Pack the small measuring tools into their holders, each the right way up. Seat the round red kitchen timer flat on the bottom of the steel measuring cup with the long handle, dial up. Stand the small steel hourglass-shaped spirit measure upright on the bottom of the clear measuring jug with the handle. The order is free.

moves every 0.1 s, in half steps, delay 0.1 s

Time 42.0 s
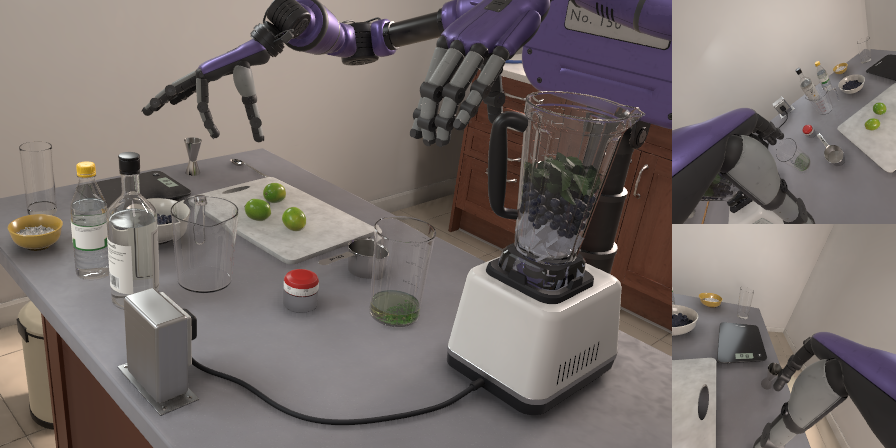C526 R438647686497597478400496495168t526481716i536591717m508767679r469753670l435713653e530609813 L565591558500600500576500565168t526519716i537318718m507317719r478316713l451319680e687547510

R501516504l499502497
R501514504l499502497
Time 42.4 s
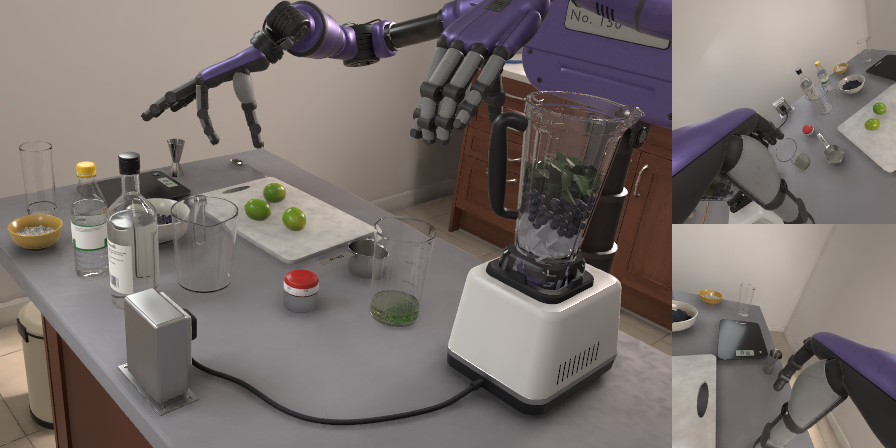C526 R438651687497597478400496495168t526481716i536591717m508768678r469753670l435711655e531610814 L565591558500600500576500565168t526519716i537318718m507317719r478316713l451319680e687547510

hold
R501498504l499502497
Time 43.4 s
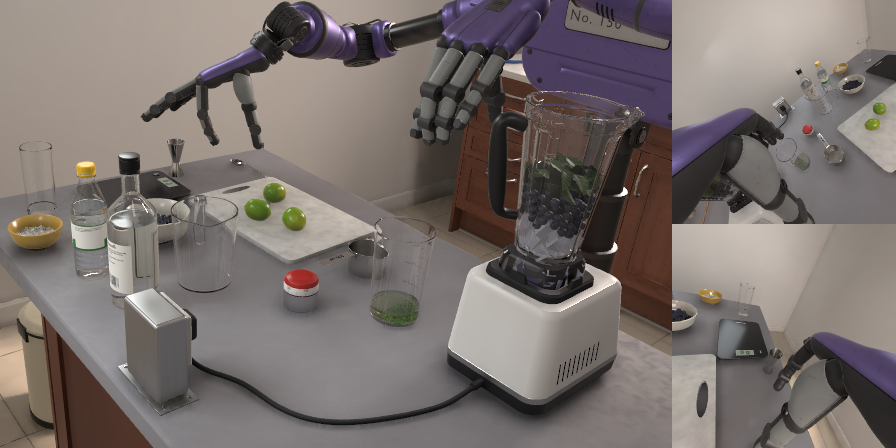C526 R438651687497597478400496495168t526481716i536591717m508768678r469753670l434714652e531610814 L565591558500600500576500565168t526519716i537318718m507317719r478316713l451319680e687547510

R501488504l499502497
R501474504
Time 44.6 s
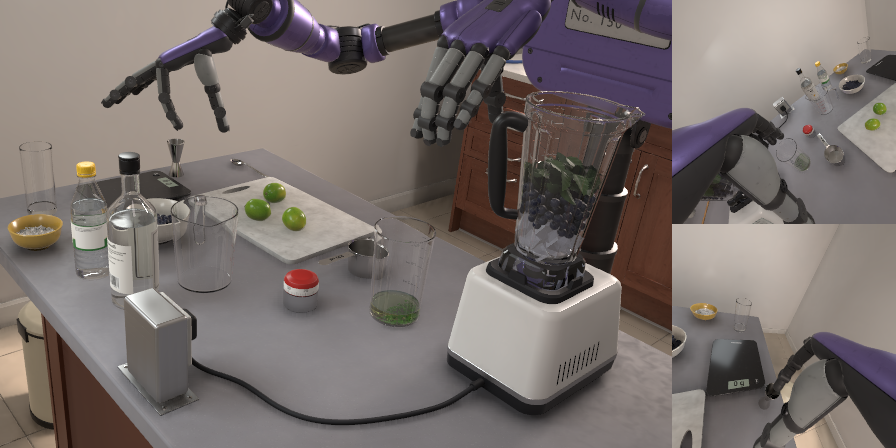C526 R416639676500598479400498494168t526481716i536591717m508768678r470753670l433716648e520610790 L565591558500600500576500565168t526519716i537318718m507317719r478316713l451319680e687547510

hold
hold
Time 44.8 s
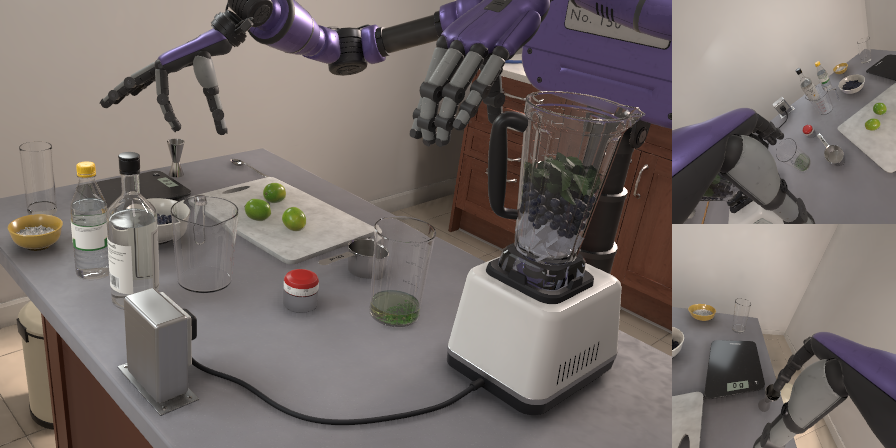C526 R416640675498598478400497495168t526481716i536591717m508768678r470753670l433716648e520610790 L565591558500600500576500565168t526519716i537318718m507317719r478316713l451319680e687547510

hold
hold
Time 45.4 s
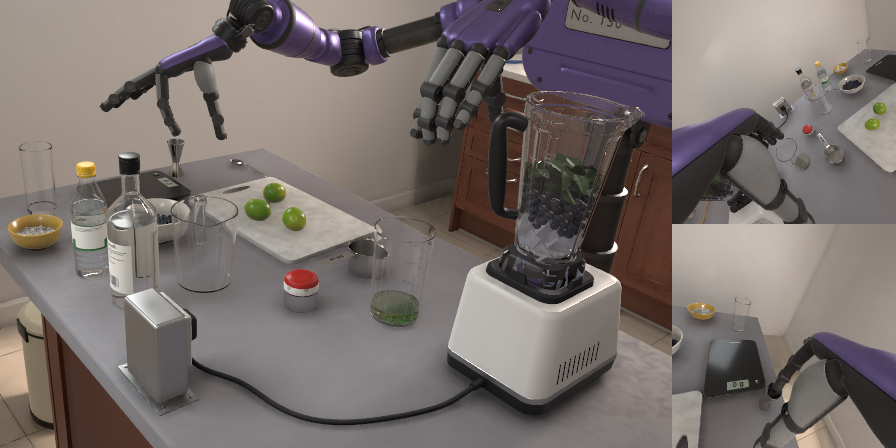C526 R415644676497598478400496495168t526481716i536591717m508768678r470753670l433716648e521612791 L565591558500600500576500565168t526519716i537318718m507317719r478316713l451319680e687547510

R503522503
R503518503
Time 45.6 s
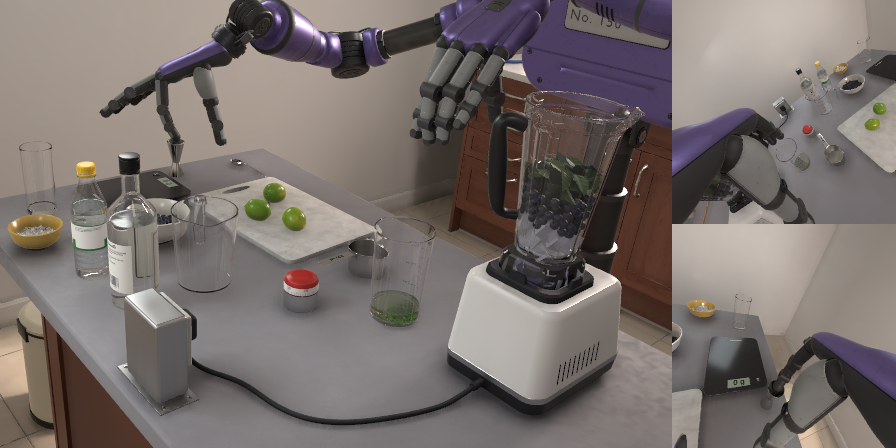C526 R415647675497597477400496495168t526481716i536591717m508768678r470753670l433716648e522613792 L565591558500600500576500565168t526519716i537318718m507317719r478316713l451319680e687547510

R501516504
R501514502
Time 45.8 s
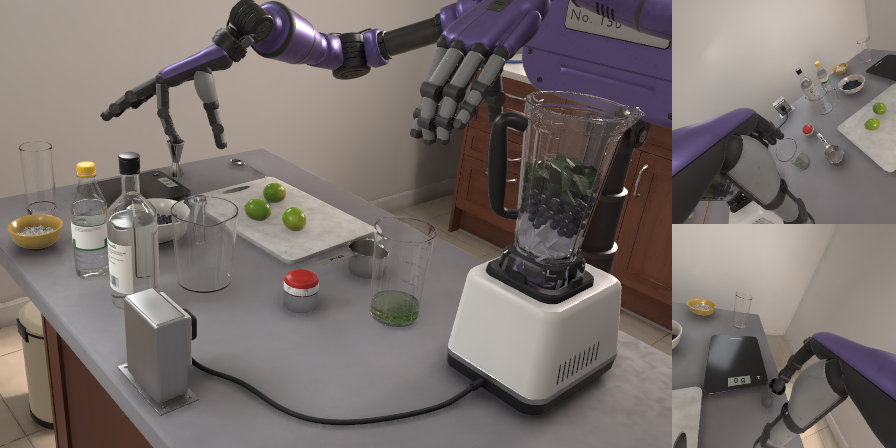C526 R416649675497597477400496495168t526481716i536591717m508768678r470753670l433716648e523614792 L565591558500600500576500565168t526519716i537318718m507317719r478316713l451319680e687547510

R501508502
hold
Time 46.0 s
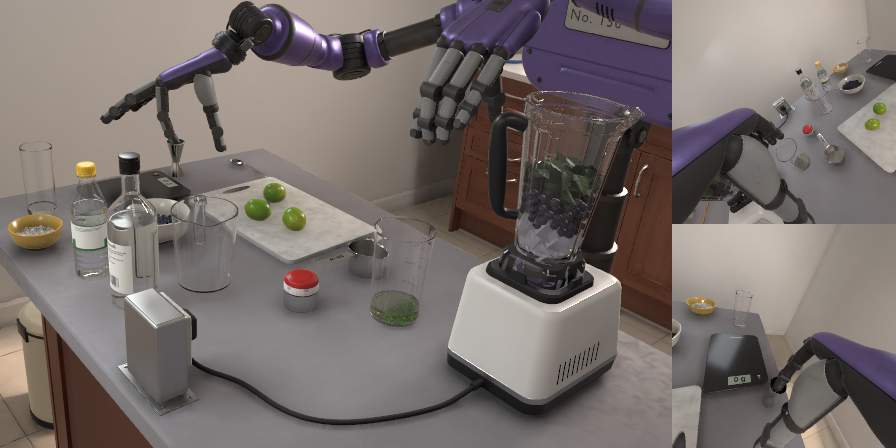C526 R415651675497597477400496495168t526481716i536591717m508768678r470753670l433716648e523615793 L565591558500600500576500565168t526519716i537318718m507317719r478316713l451319680e687547510

R503498503
R503498503
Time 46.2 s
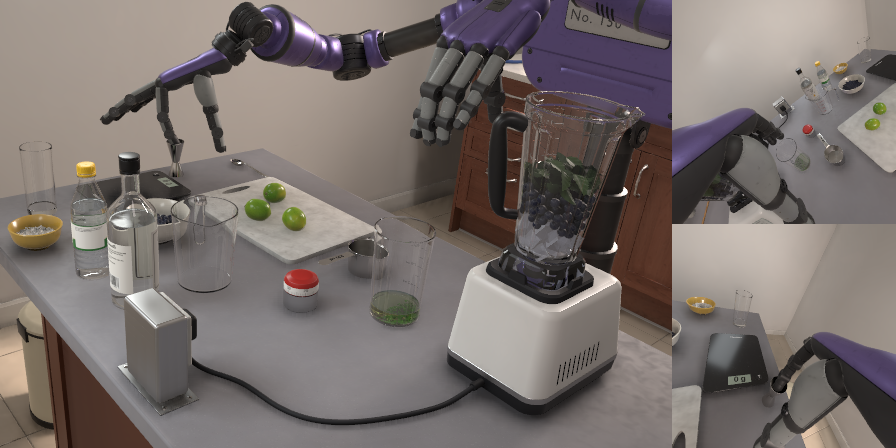C526 R415651675497597477400496495168t526481716i536591717m508768678r470753670l433716648e523615793 L565591558500600500576500565168t526519716i537318718m507317719r478316713l451319680e687547510

hold
hold
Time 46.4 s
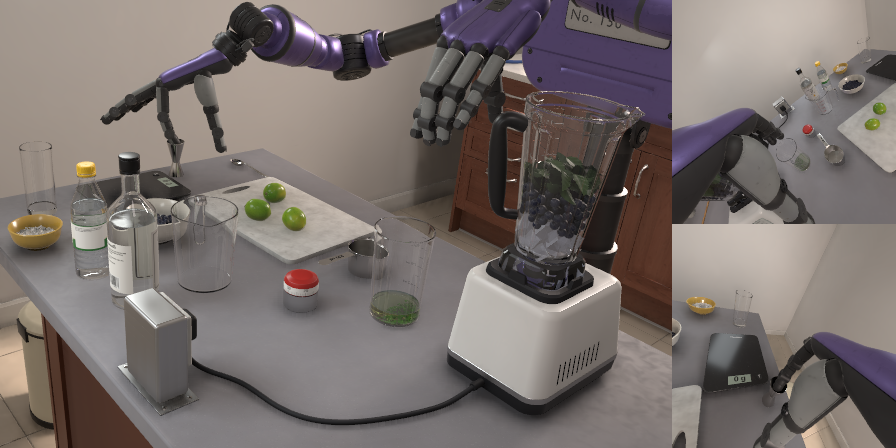C526 R415651675497597477400495495168t526481716i536591717m508768678r470753670l433716648e523615793 L565591558500600500576500565168t526519716i537318718m507317719r478316713l451319680e687547510

hold
Rt506496499
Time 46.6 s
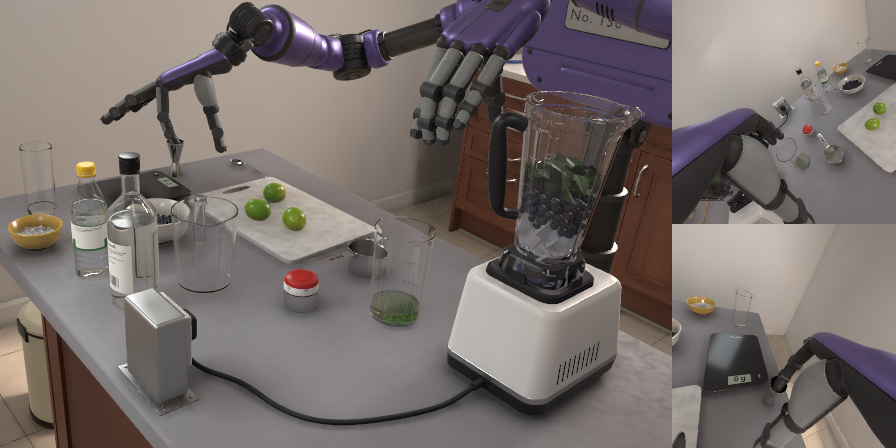C526 R415651675497597477400495495168t526481716i536591717m508768678r470753670l433716648e523615793 L565591558500600500576500565168t526519716i537318718m507317719r478316713l451319680e687547510

Rt504513504
Rt499523506
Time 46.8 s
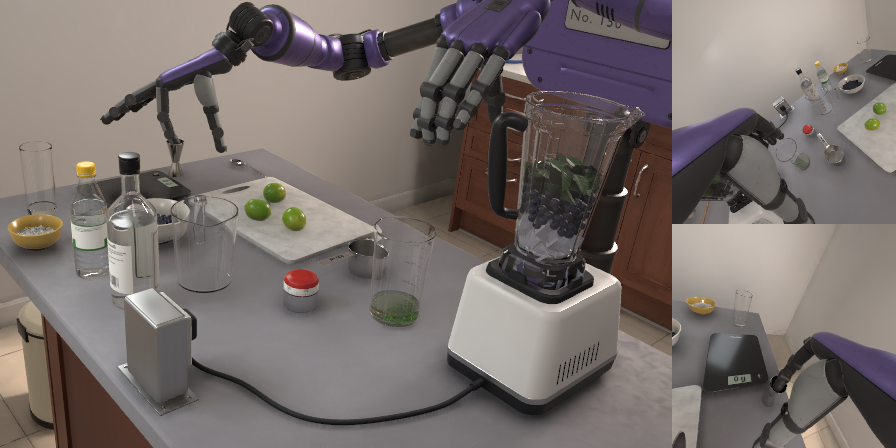C526 R415651675497597477400496495168t530480716i536591717m508768678r470753670l433716648e523615793 L565591558500600500576500565168t526519716i537318718m507317719r478316713l451319680e687547510

Rt495526505
Rt498526504
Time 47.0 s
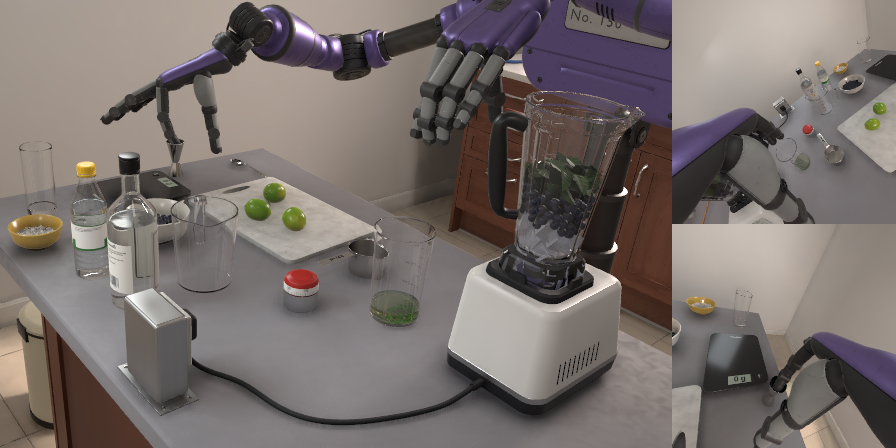C526 R415651675497597477400496495156t528497720i536591717m508768678r470753670l433716648e523615793 L565591558500600500576500565168t526519716i537318718m507317719r478316713l451319680e687547510

Rt501525502
Rt505525502
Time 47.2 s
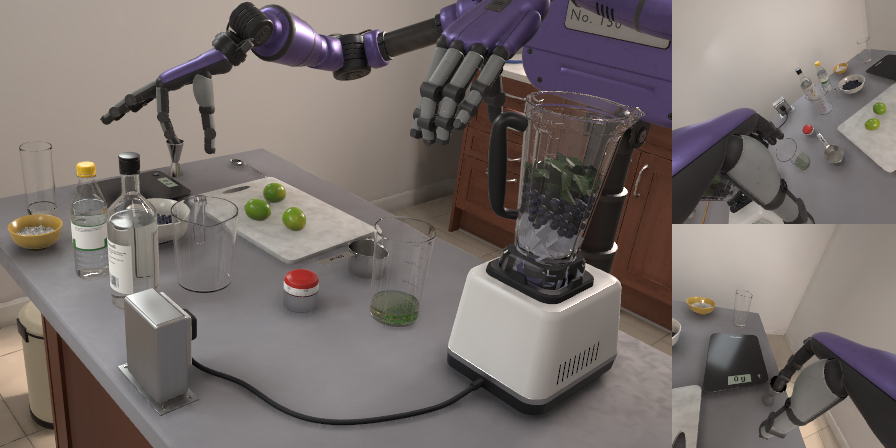C526 R415651675497597477400496495141t527512723i536591717m508768678r470753670l433716648e523615793 L565591558500600500576500565168t526519716i537318718m507317719r478316713l451319680e687547510

Rt505525501
Rt506525499
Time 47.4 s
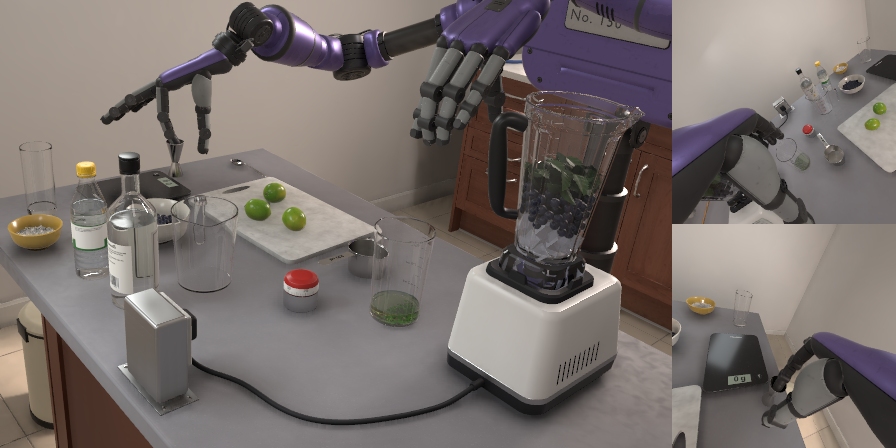C526 R415651675497597477400496495125t530529724i536591717m508768678r470753670l433716648e523615793 L565591558500600500576500565168t526519716i537318718m507317719r478316713l451319680e687547510

Rt505525498
Rt505525497
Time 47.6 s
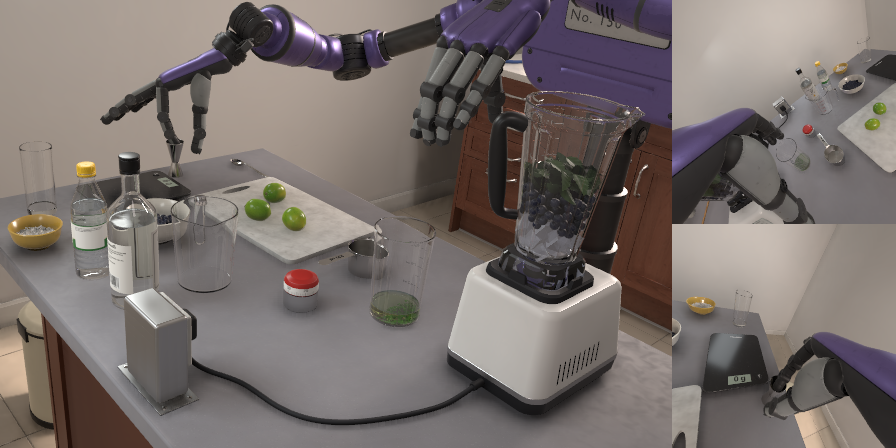C526 R415651675497597477400496495108t533545723i536591717m508768678r470753670l433716648e523615793 L565591558500600500576500565168t526519716i537318718m507317719r478316713l451319680e687547510

Rt505525496
Rt503519496
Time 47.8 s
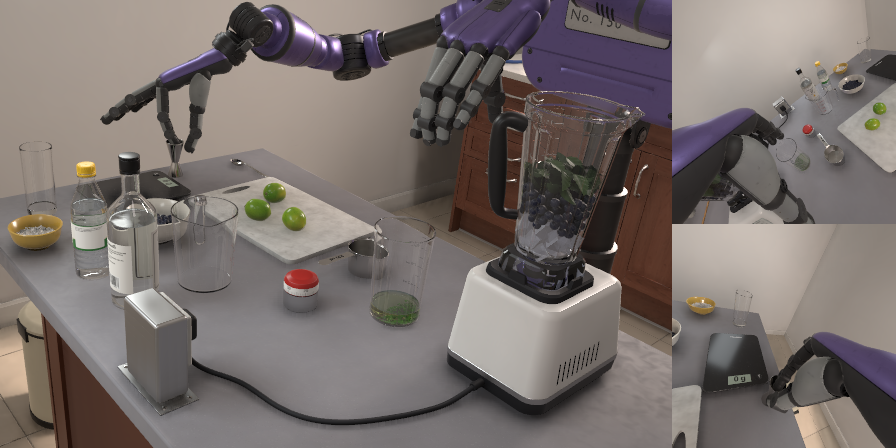C526 R415651675497597477400496495092t537561722i536591717m508768678r470753670l433716648e523615793 L565591558500600500576500565168t526519716i537318718m507317719r478316713l451319680e687547510

Rt499514496
Rt498510497i500497499
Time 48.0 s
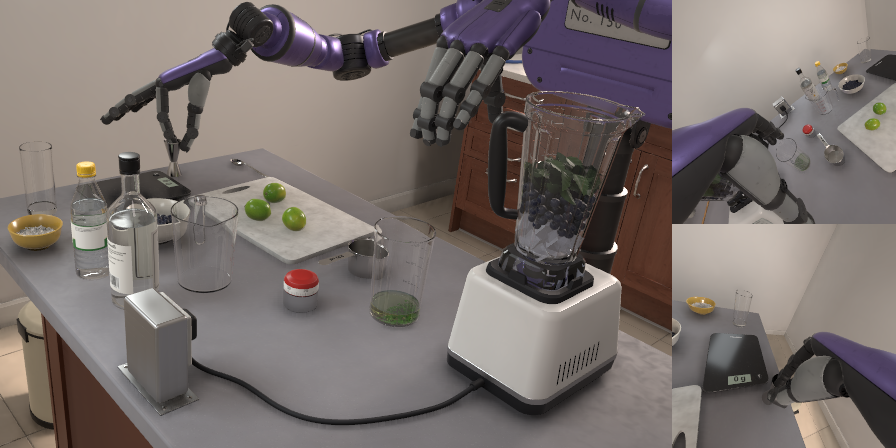C526 R415651675497597477400496495086t538569720i537593718m508768678r470753670l433716648e523615793 L565591558500600500576500565168t526519716i537318718m507317719r478316713l451319680e687547510

R503496501t498506498i500493498
Rt499504499i500493498
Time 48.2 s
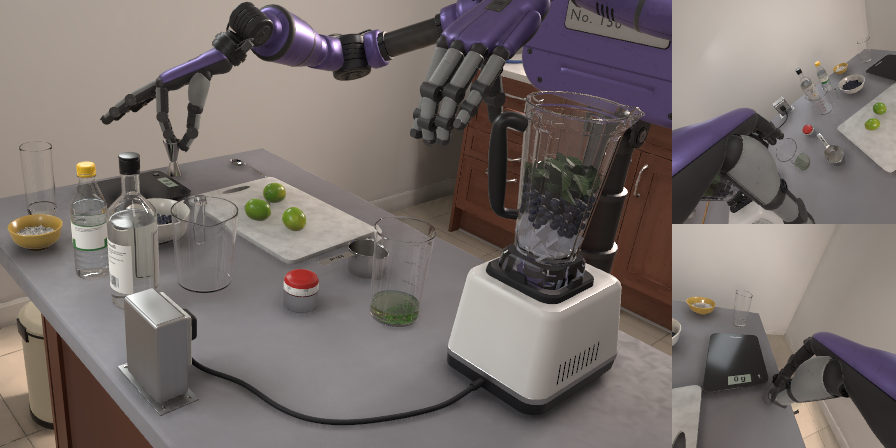C526 R415651675497597477400495495085t537570719i537594718m508768678r470753670l433716648e523615793 L565591558500600500576500565168t526519716i537318718m507317719r478316713l451319680e687547510

Rt500504500i500492498
Rt501507499i499492497
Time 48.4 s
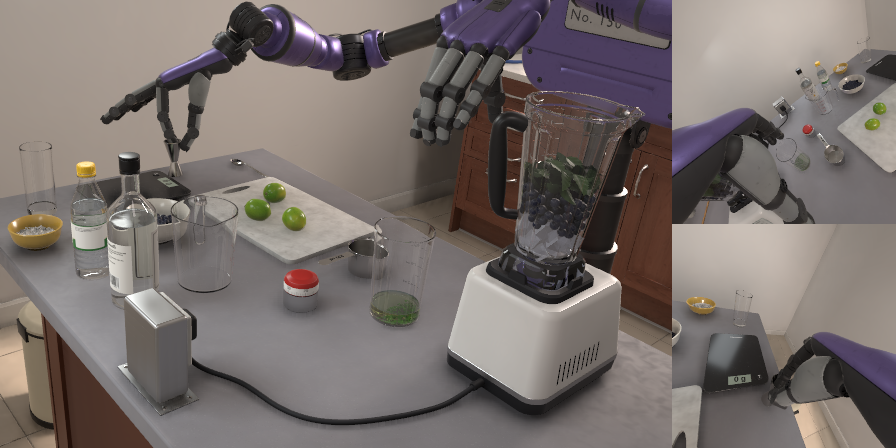C526 R415651675497597477400495495086t537568720i537593718m508768678r470753670l433716648e523615792 L565591558500600500576500565168t526519716i537318718m507317719r478316713l451319680e687547510

hold
R501490504
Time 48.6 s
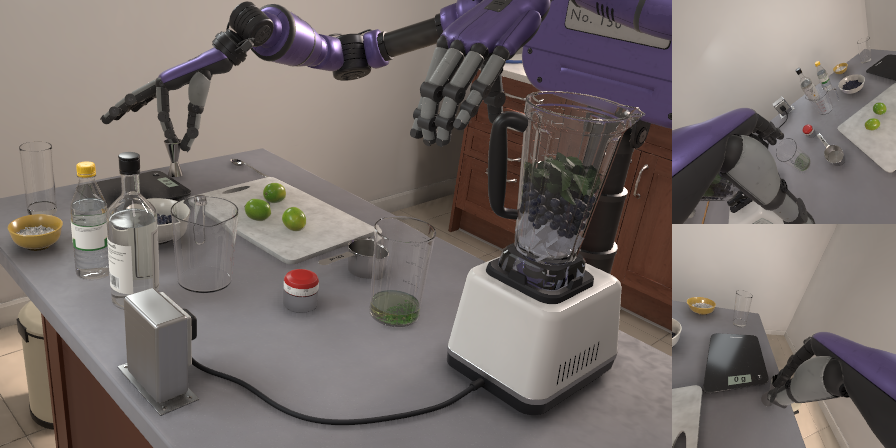C526 R415651675497597477400495495086t538568720i537592718m508768678r470753670l433716648e523615792 L565591558500600500576500565168t526519716i537318718m507317719r478316713l451319680e687547510

R501474504
R503448503
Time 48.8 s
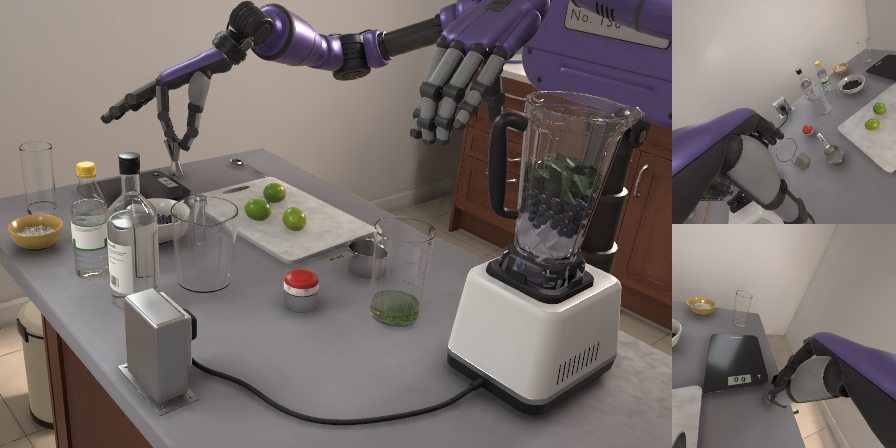C526 R415650675497597477400496495086t538568720i537592718m508768678r470753670l433716648e523615792 L565591558500600500576500565168t526519716i537318718m507317719r478316713l451319680e687547510

R503426501
R504412494e472472451
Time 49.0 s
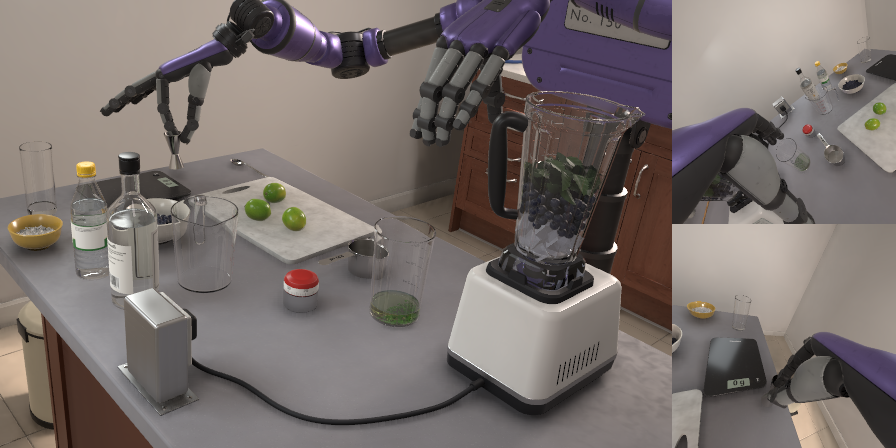C526 R416644675496597477400495495086t538568720i537592718m508768678r470753670l433716648e522613792 L565591558500600500576500565168t526519716i537318718m507317719r478316713l451319680e687547510

R509406478
R515418454500502500500
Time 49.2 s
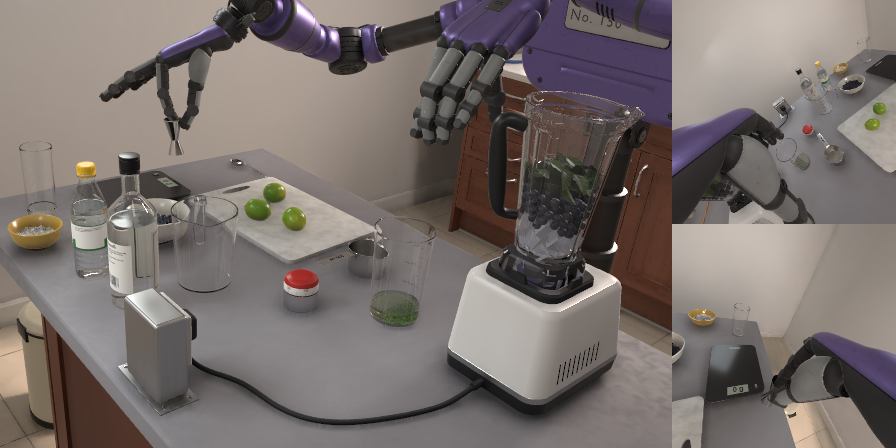C526 R416634674496597477400495496086t538568720i537592718m508768678r469753670l433716648e520610790 L565591558500600500576500565168t526519716i537318718m507317719r478316713l451319680e687547510

R524444425500504500500
R530468406502504499500
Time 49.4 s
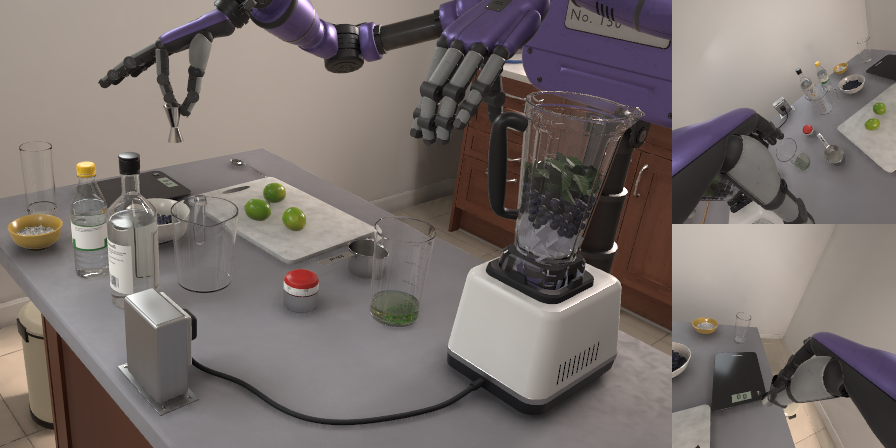C526 R417626668496597477400495497086t538568720i537592718m508768678r470753670l433716648e517607785 L565591558500600500576500565168t526519716i537318718m507317719r478316713l451319680e687547510

R529478398
R531480397501502502500
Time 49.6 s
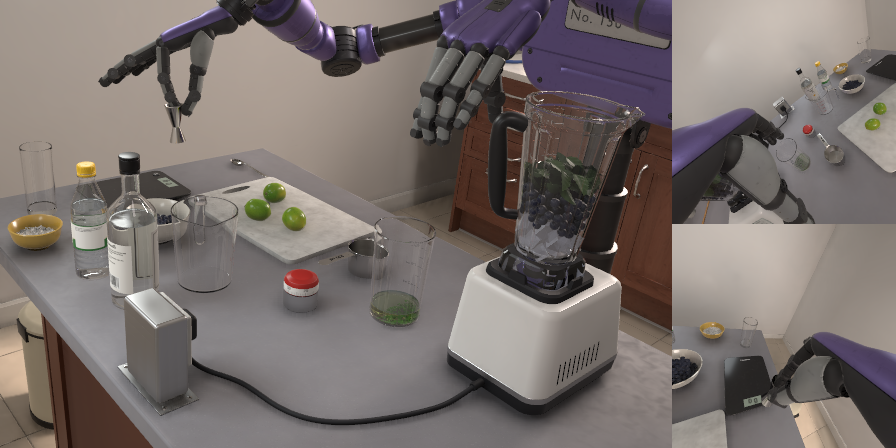C526 R420623658496597478400496499086t538568720i537592718m508768678r470753670l433716648e515607775 L565591558500600500576500565168t526519716i537318718m507317719r478316713l451319680e687547510

R534480401499504503500e489494387
R534480401499504503500e492490390
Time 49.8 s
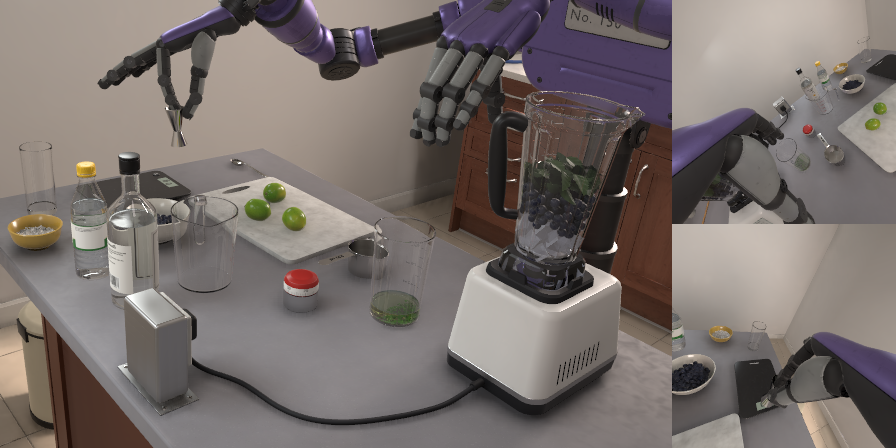C526 R424621646496597478400496501086t538568720i537592718m508768678r470753670l433716648e513607764 L565591558500600500576500565168t526519716i537318718m507317719r478316713l451319680e687547510

R533480401498504501500e498490388
R531482402498504501500e502488387
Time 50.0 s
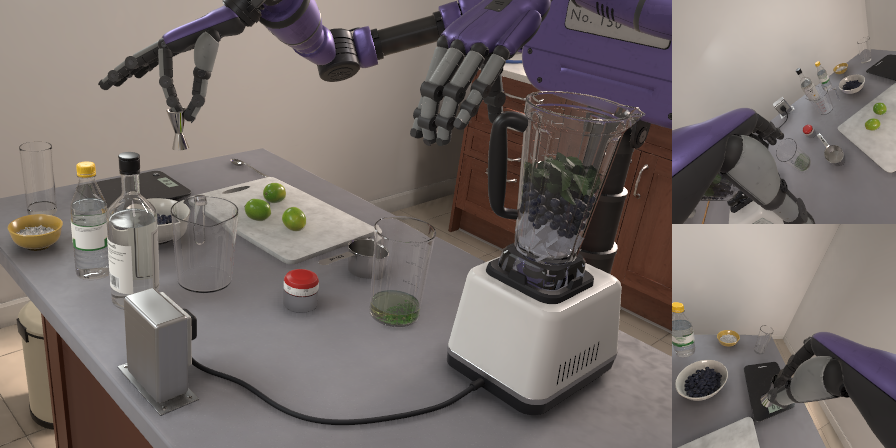C526 R427619636495598478400496503086t538568720i537592718m508768678r470753670l433716648e512606754 L565591558500600500576500565168t526519716i537318718m507317719r478316713l451319680e687547510

R531480402e507486389
R533480403499502503500e511484390
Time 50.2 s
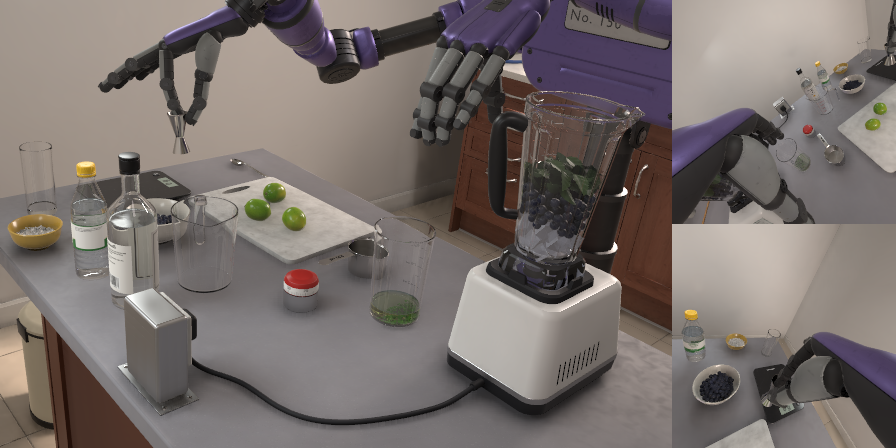C526 R430618625496598479400497505086t538568720i537592718m508768678r470753670l433716648e512604743 L565591558500600500576500565168t526519716i537318718m507317719r478316713l451319680e687547510

R533480401497504503500e514478391
R533482401497506503500
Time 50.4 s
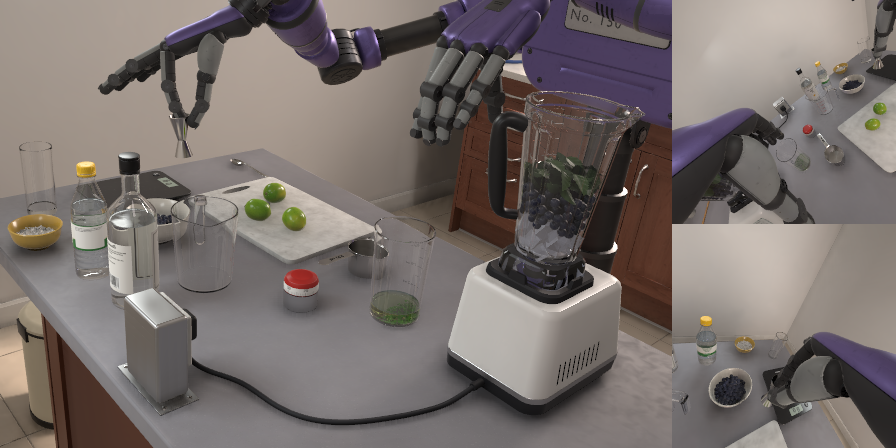C526 R433615613495598479400497507086t538568720i537592718m508768678r470753670l433716648e513602732 L565591558500600500576500565168t526519716i537318718m507317719r478316713l451319680e687547510

R531482404499504503500
R531482404499504503500
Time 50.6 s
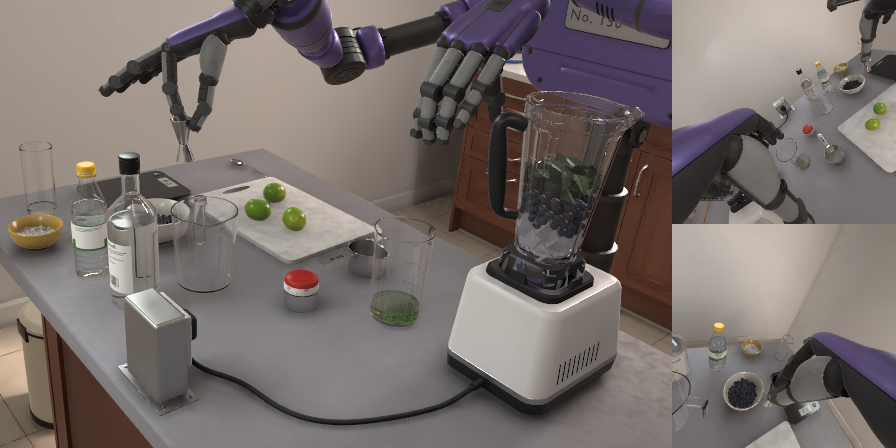C526 R436614602495598479400497509086t538568720i537592718m508768678r470753670l433716648e514599722 L565591558500600500576500565168t526519716i537318718m507317719r478316713l451319680e687547510

R531480404497504503500
R533480403495504504500
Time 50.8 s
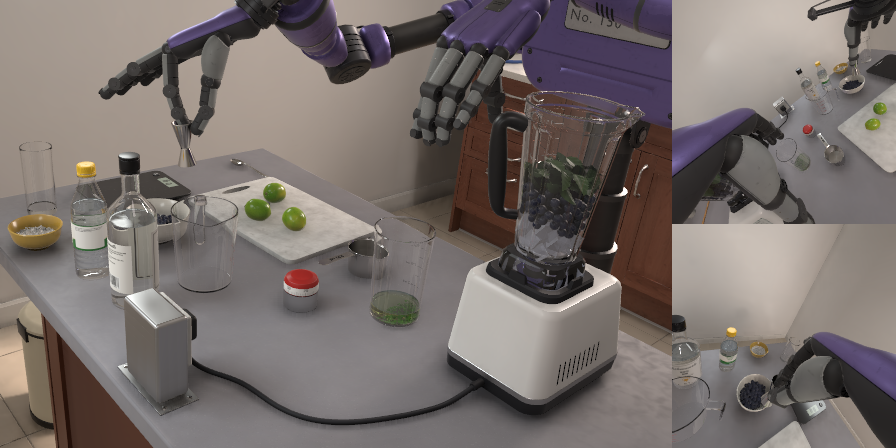C526 R439612591495598480401497511086t538568720i537592718m508768678r470753670l433716648e517595711 L565591558500600500576500565168t526519716i537318718m507317719r478316713l451319680e687547510

R531480404498504505500e540456399
R533482403498504505500e546450396
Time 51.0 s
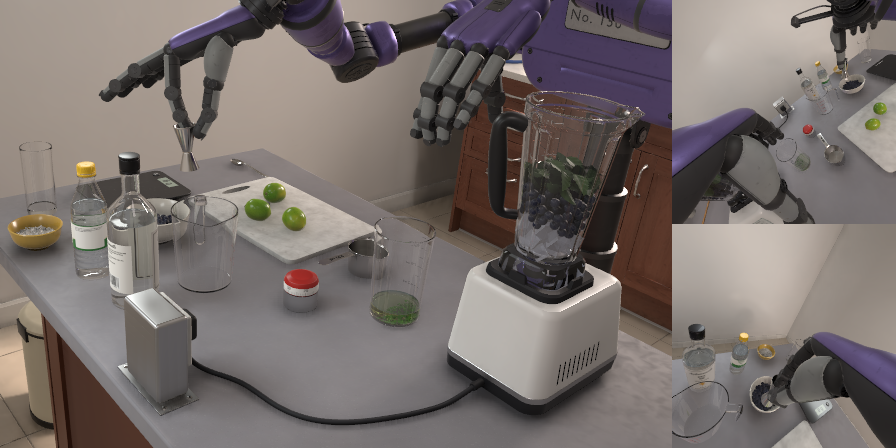C526 R442610580495598479401498512086t538568720i537592718m508768678r470753670l433716648e520591700 L565591558500600500576500565168t526519716i537318718m507317719r478316713l451319680e687547510

R533480403496506506500e554448396
R533482403496506506500
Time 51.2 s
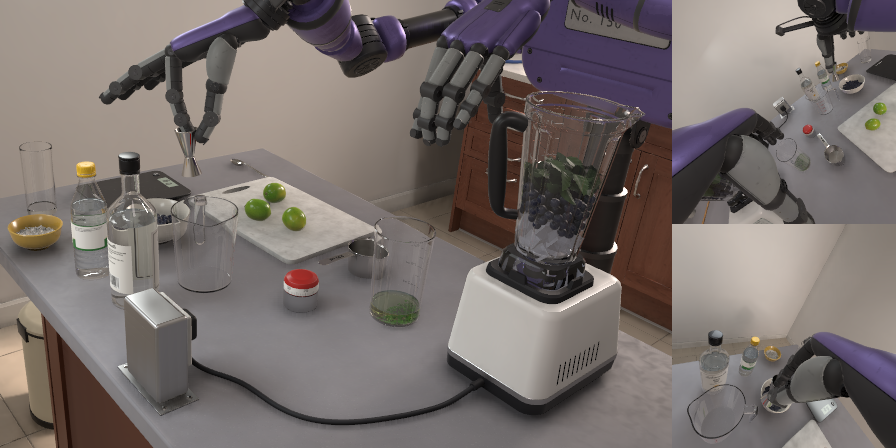C526 R445608569495598480401498514086t538568720i537592718m508768678r470753670l433716648e524585690 L565591558500600500576500565168t526519716i537318718m507317719r478316713l451319680e687547510

R532482406496504506500
R530488413496504506500
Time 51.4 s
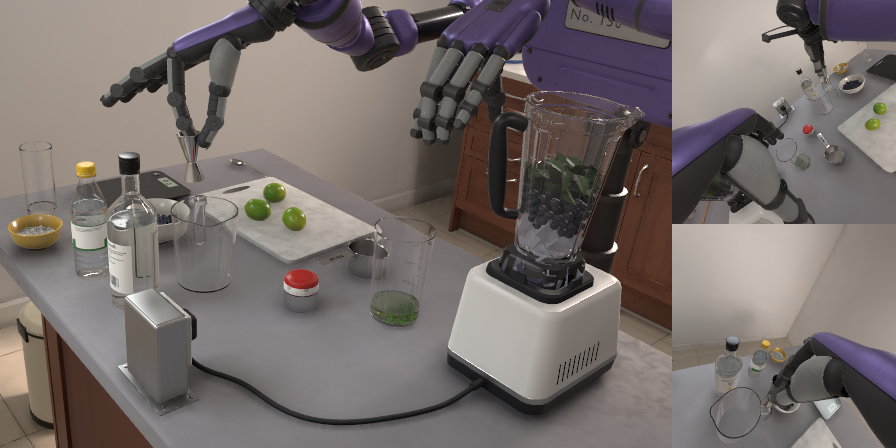C526 R449606558495598480401498517086t538568720i537592718m508768678r470753670l433716648e530579679 L565591558500600500576500565168t526519716i537318718m507317719r478316713l451319680e687546510

R530500423496504506500e579430412
R522514450e559448439
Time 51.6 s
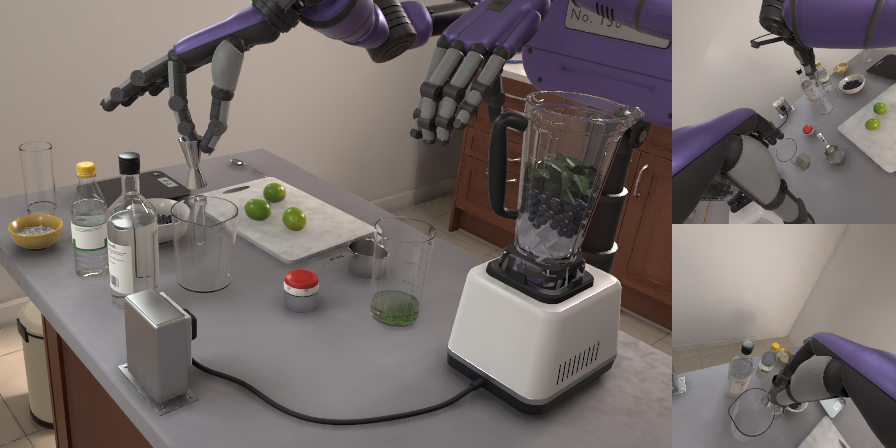C526 R452606548495598481402499518086t538568720i537592718m508768678r470753670l433716648e538570668 L565591558500600500576500565168t526519716i537318718m507317719r478316713l451319680e687546510

R510522481494502508500e529484475
R501522502e511498490
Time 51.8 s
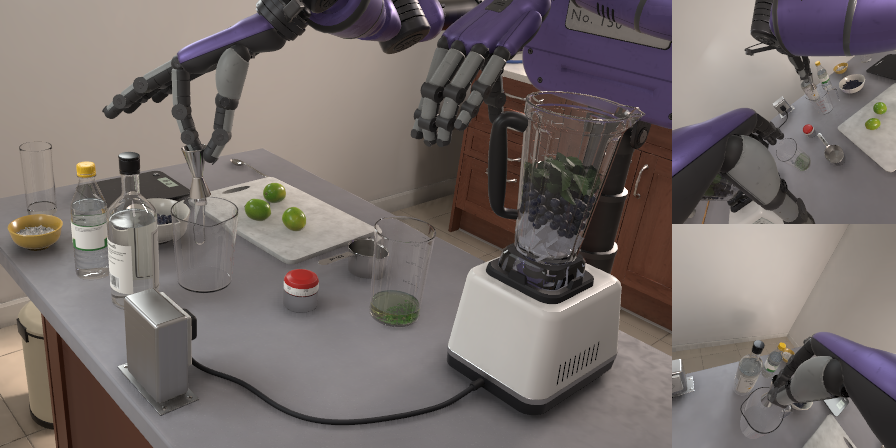C526 R454608543494598482402497519086t538568720i537592718m508768678r470753670l433716648e544564662 L565591558500600500576500565168t526519716i537318718m507317719r478316713l451319680e687547510

hold
R501504508
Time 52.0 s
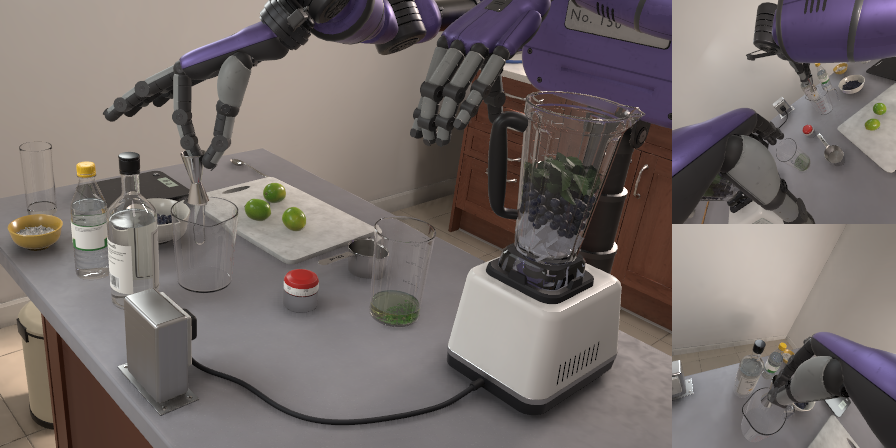C526 R453610543491598481402495520086t538568720i537592718m508768678r470753670l433716648e543565663 L565591558500600500576500565168t526519716i537318718m507317719r478316713l451319680e687547510

hold
R505498507497500499500
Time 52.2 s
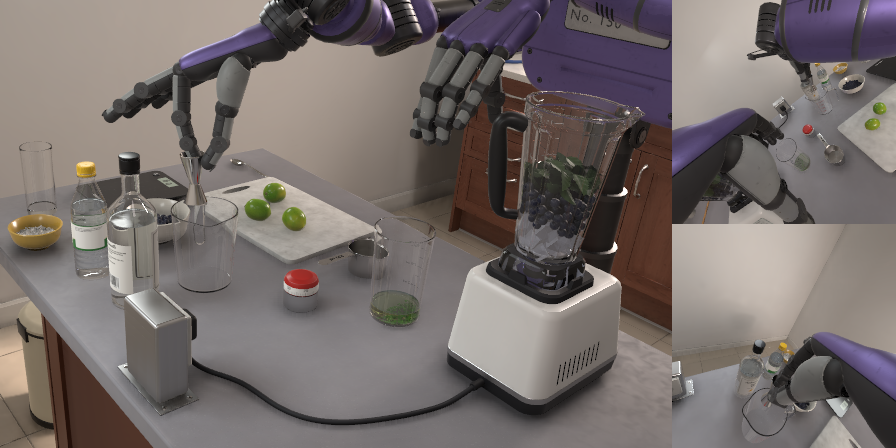C526 R453610543491598480402495519086t538568720i537592718m508768678r470753670l433716648e541567665 L565591558500600500576500565168t526519716i537318718m507317719r478316713l451319680e687547510

hold
R504498505499500498500
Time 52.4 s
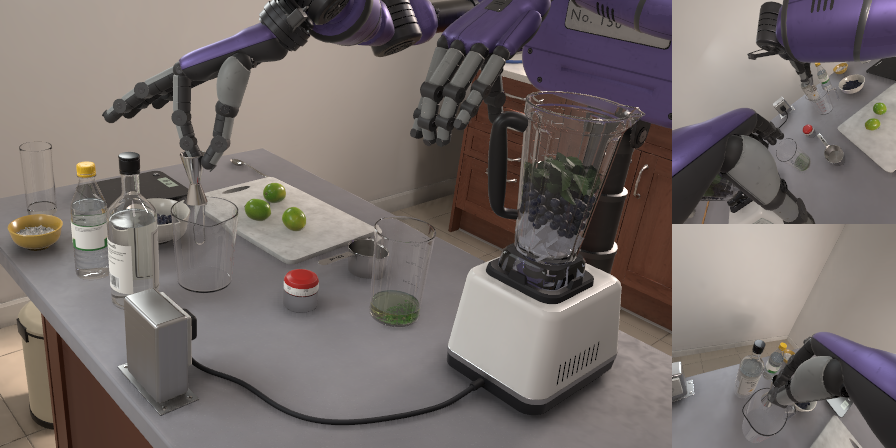C526 R453610543491597479402495519086t538568720i537592718m508768678r470753670l433716648e541567665 L565591558500600500576500565168t526519716i537318718m507317719r478316713l451319680e687547510

hold
hold
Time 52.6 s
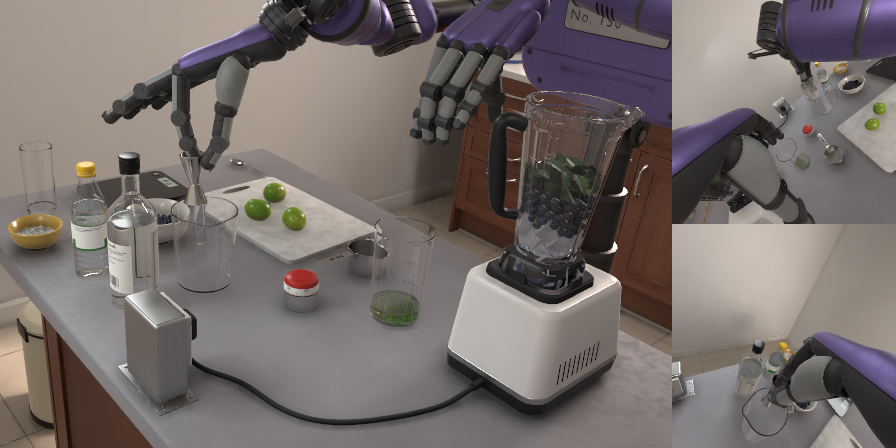C526 R453610543492597479402496519086t538568720i537592718m508768678r470753670l433716648e541567665 L565591558500600500576500565168t526519716i537318718m507317719r478316713l451319680e687547510

hold
R505514507
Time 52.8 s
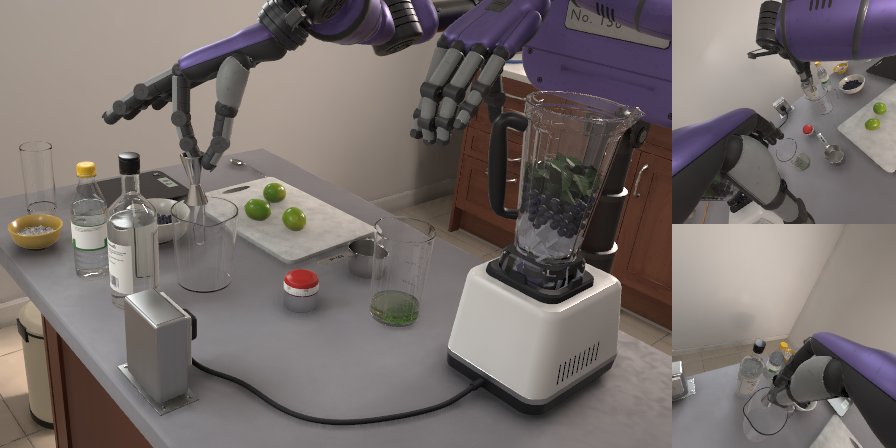C526 R453610543492597479402496519086t538568720i537592718m508768678r470753670l433716648e541566665 L565591558500600500576500565168t526519716i537318718m507317719r478316713l451319680e687547510

R504532505e527490475
R505550502e522490479
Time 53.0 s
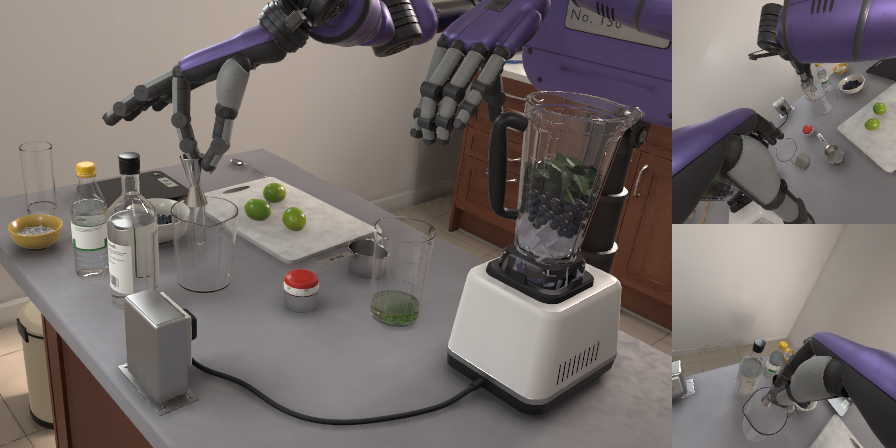C526 R453612543492597479402496519086t538568720i537592718m508768678r470753670l433716648e541567665 L565591558500600500576500565168t526519716i537318718m507317719r478316713l451319680e687547510

R503554503498500501500e520492478
R504556505e524500477
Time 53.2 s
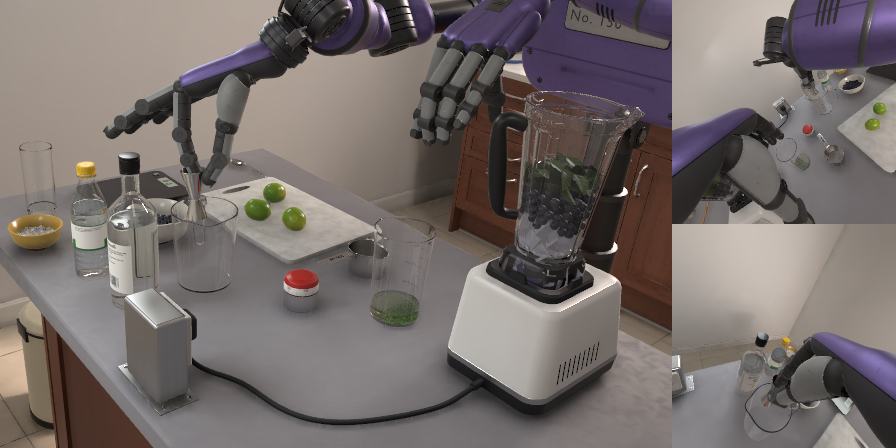C526 R453619542491597479402495519086t538568720i537592718m508768678r470753670l433716648e540568667 L565591558500600500576500565168t526519716i537318718m507317719r478316713l451319680e687547510

R502556506
R504556505
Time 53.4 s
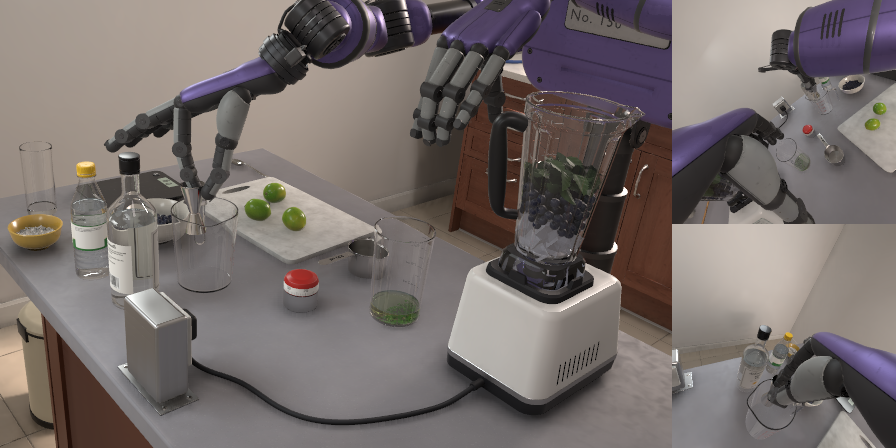C526 R453625542491597479402495520086t538568720i537592718m508768678r470753670l433716648e538569668 L565591558500600500576500565168t526519716i537318718m507317719r478316713l451319680e687547510

R506558504
R506554504
